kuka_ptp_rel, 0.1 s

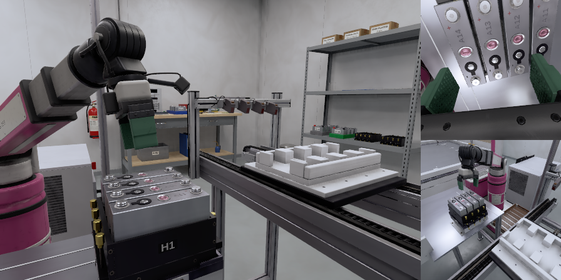R joints 61 111 70 78 0 -100 119, 269 -593 991, 10 -18 -98, -1 -98 18, 94. Camera 169 -1057 1071, 47 87 -16, 88 -48 0

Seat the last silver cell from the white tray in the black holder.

PTP_REL {A1 0.03, A2 1.09, A3 -7.7, A4 -7.7, A5 0.05, A6 2.93, A7 -0.02}
